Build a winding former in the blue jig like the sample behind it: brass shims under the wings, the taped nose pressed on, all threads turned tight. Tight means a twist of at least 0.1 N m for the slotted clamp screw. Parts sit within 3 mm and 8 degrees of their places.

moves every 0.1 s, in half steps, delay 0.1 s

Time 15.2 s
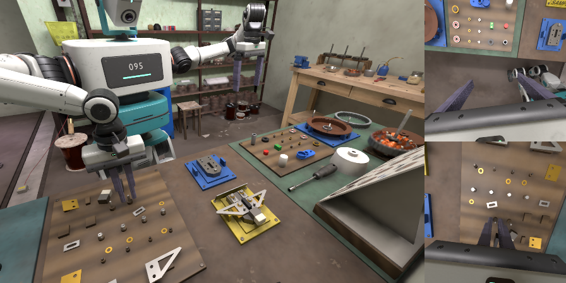C531 R444607345500600500412500452016e376514326 L539560459500600500426500433128e528527525

hold
hold
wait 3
R500490500
R500478500
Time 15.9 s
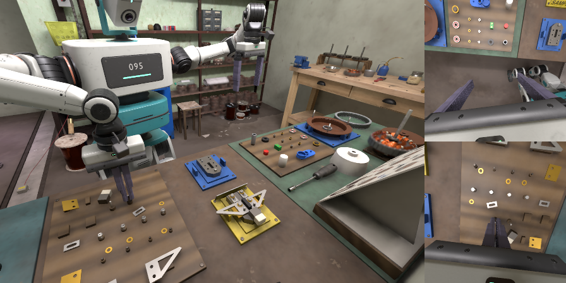C531 R444607345500600500412500452004e376514326 L539560459500600500426500433128e528527525

R500464500
R502454502
R511452507
R529454517e527472510
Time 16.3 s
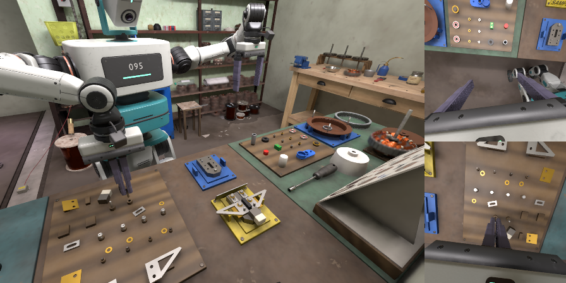C531 R444600346500600500412500452004e374512327 L539560459500600500426500433128e528527525

R555462533e561470513
R580472545e587476518
R594484555e602484525
R599490559e606490531
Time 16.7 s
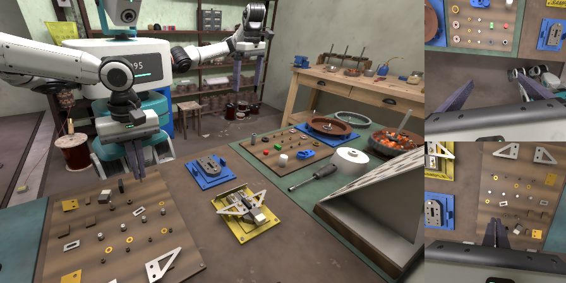C531 R455591352500600500412500452004e386506330 L539560459500600500426500433128e528527525

R601496561e605498537
R601502561e603506543
R601506559e598512549
R597508557e592518552
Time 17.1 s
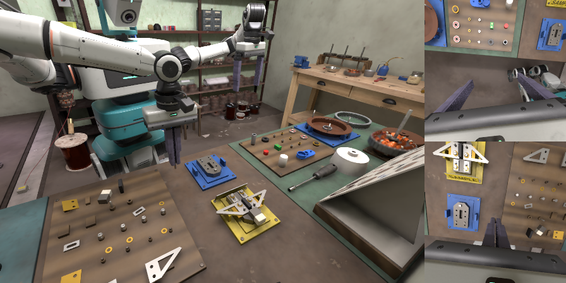C531 R477590365499600500412499452004e410505339 L539560459500600500426500433128e528527525

R584514550e578522549
R567522538e561524542
R544526524e538522527
R525526510500500498500e521518514
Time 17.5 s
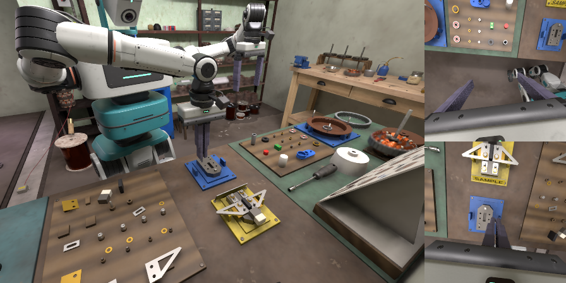C531 R496593377499600500412499452004e428510350 L539560459500600500426500433128e528527525

R510526503
R502528500
R498522498
R500512500
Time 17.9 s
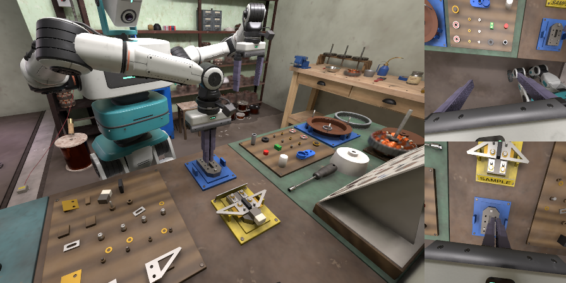C531 R499599378500600500412500452004e431514351 L539560459500600500426500433128e528527525

hold
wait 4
R500500498
R500502498
R498506498
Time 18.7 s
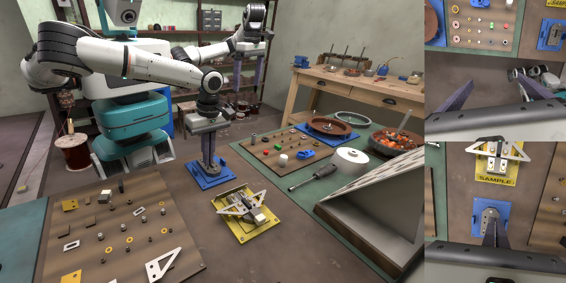C531 R499601378500600500412500452004e431514351 L539560459500600500426500433128e528527525

R498510500
R500512500
R500512500
R500514500
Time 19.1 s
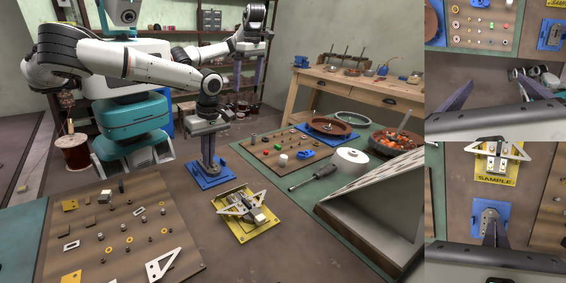C531 R499602378500600500412500452004e431515351 L539560459500600500426500433128e528527525

R500500500
hold
hold
hold
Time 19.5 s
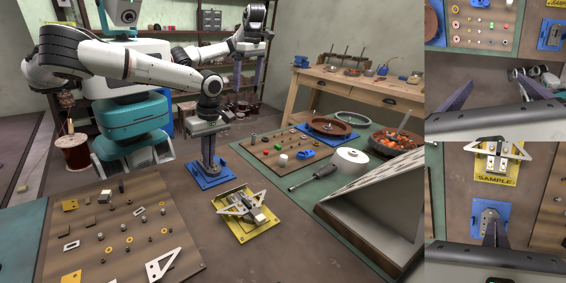C531 R499603378500600500412500452004e431516351 L539560459500600500426500433128e528527525

hold
hold
R498498502500500500510
R498498502500500500508
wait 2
R500498500
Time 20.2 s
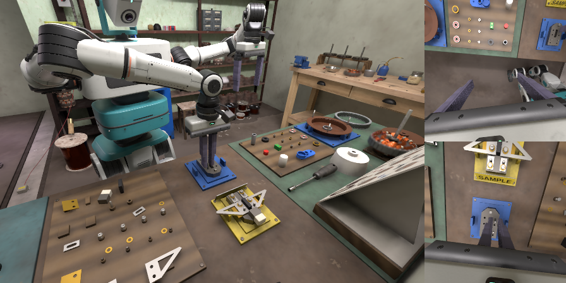C531 R499602378500600500412500452014e431515351 L539560459500600500426500433128e528527525

R500490498
R500478498
R500480500
hold
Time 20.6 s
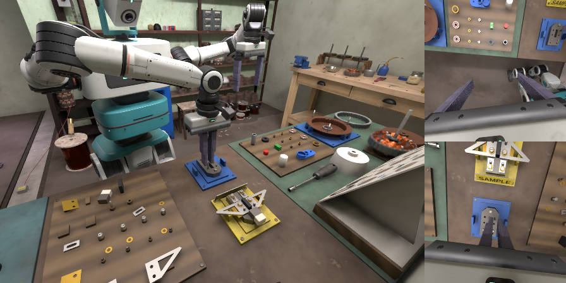C531 R499599378500600500412500452012e431514351 L539560459500600500426500433128e528527525

hold
R500500500500500500488
hold
hold
hold
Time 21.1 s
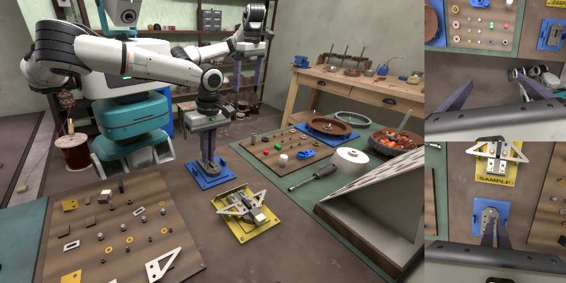C531 R499599378500600500412500452000e431514351 L539560459500600500426500433128e528527525

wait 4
R502502498
hold
hold
hold
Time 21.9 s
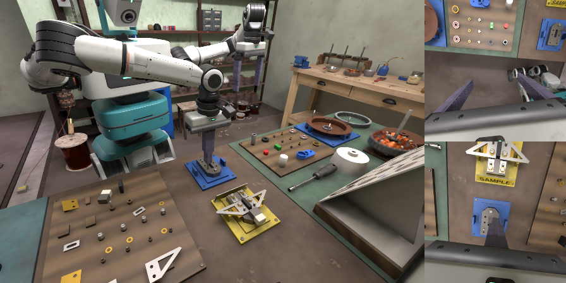C531 R499599378500600500412500452000e431514351 L539560459500600500426500433128e528527525

R500508500
R500516500
R500520500
R500522502
R498532502
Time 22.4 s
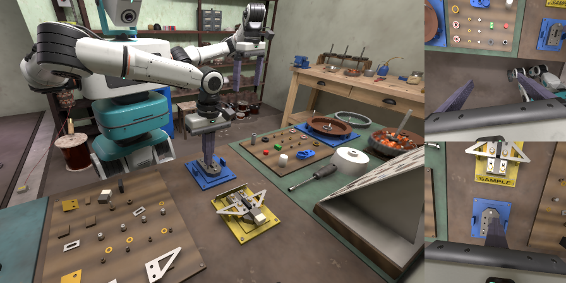C531 R499601378500600500412500452000e431515351 L539560459500600500426500433128e528527525

R498534500
R498532500
R498532500
hold
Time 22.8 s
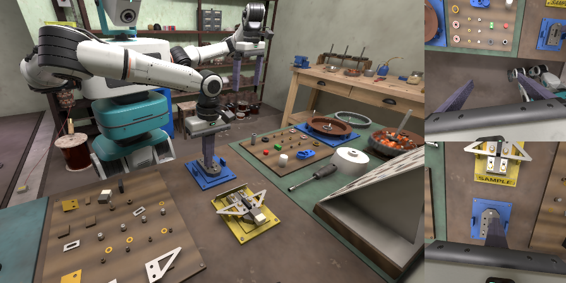C531 R499603378501600500412501452000e432516351 L539560459500600500426500433128e528527525

hold
R498536500
R498538500
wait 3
R498532500
R498524500
R498508500
R496492500500500502516
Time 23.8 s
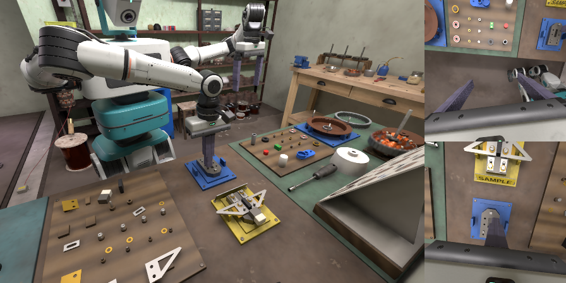C531 R499603378501600500412500452000e432516351 L539560459500600500426500433128e528527525

R483476492
R468466481
R443472467e445468461
R422480453e426468451
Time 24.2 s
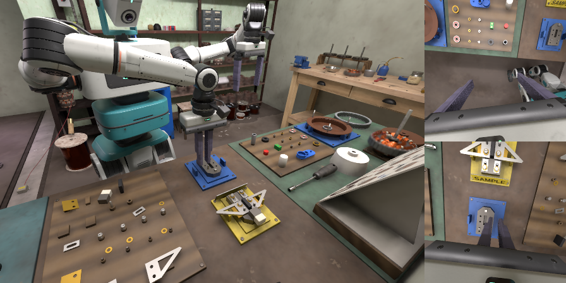C531 R494598375500600500412500452016e428513348 L539560459500600500426500433128e529527525

R410486446e412476446
R404492445e406482449
R401498443e402490453
R401500441e397496459
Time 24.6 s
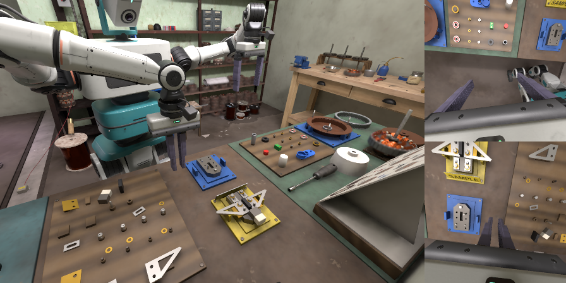C531 R474595363501600500412501452016e409507337 L539560459500600500426500433128e528527525

R401502441e397502467
R401504441e394508472
R403508443e393512480
R404512445e395518487
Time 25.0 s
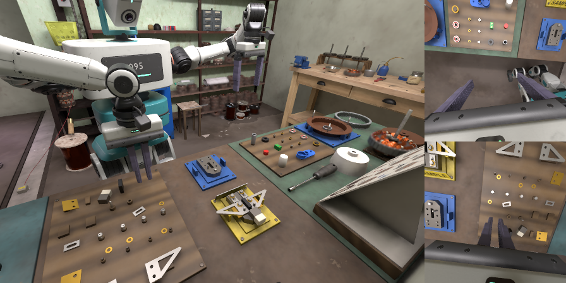C531 R452595351501600500412501453016e386508329 L539560459500600500426500433128e528527525

R418518453e410526492
R435522462500500502500e432522498
R460524476
R479524486
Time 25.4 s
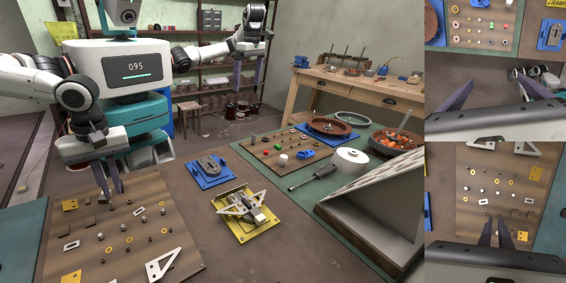C531 R436600341501600500412501453016e365513328 L539560459500600500426500433128e528527525

R491520493
R498512498
R500504500
hold
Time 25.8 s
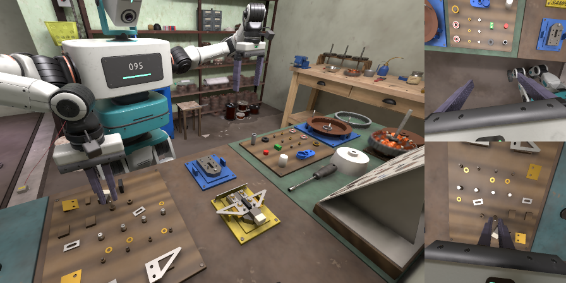C531 R434603340500600500412500452016e363515327 L539560459500600500426500433128e528527525

hold
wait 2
R500510500
R500520500
R500520500
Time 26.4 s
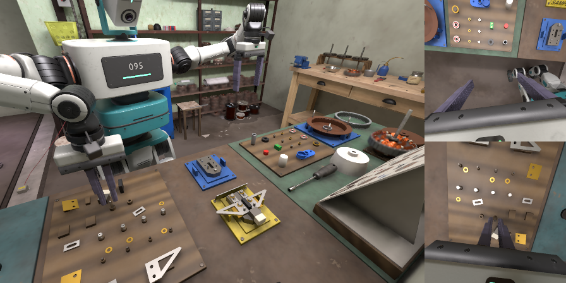C531 R434604340500600500412500452016e363515327 L539560459500600500426500433128e528527525

R500514500
R500508500
hold
hold
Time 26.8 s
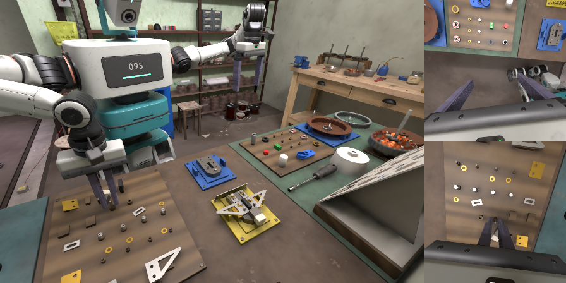C531 R434607340500600500412500452016e364516327 L539560459500600500426500433128e528527525

R500500500500500500484
hold
hold
hold
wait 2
